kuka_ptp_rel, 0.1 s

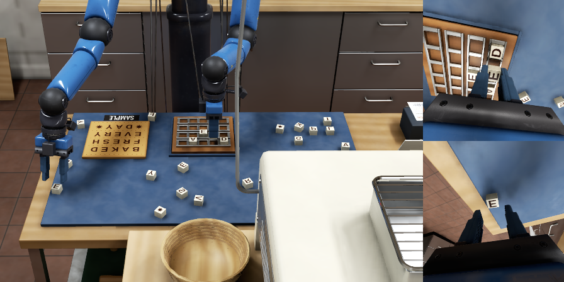R joints 15 39 47 1 -68 -4, 698 -382 68, 30 -6 -95, 20 98 0, 44. L joints -18 13 93 0 -106 -72, 490 79 79, 0 0 -100, 100 -1 0, 23. Torso joints 793. Base. Camera 2104 35 1203, -81 2 -58, 2 100 1

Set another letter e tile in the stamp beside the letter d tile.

R: PTP_REL {A1 -0.05, A2 0.24, A3 -1.09, A4 -0.10, A5 0.84, A6 0.30}
L: PTP_REL {A1 0.07, A2 -0.13, A3 -0.49, A4 0.01, A5 0.61, A6 -0.06}
L: GRIP(1.4)
